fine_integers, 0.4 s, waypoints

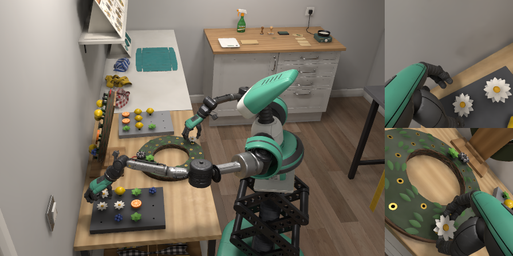R 452 -108 66, 0 0 -100, 79 61 0, 41, tips 15 18 124, 24 74 125, 6 74 125, -10 42 56, -22 42 51. L 709 486 93, 0 0 -100, -89 -46 0, 63, tips 15 -8 124, 24 -86 126, 6 -85 125, -10 -40 66, -21 -39 59. Base. Camera 34 1542 1271, 21 -81 -56, -97 -26 2
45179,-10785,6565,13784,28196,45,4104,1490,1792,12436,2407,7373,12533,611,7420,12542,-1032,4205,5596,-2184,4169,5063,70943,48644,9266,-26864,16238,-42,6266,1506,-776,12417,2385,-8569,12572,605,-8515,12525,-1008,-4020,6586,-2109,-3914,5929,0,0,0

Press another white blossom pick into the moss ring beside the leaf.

45102,-10683,5637,13781,28191,55,2615,1534,3022,12241,2272,6767,12440,654,6885,12407,-1008,4189,5614,-2107,4090,5099,70845,48653,7151,-26799,16200,29,6288,1511,-775,12418,2381,-8604,12569,601,-8533,12527,-1012,-4024,6577,-2112,-3911,5899,-1,-5,1
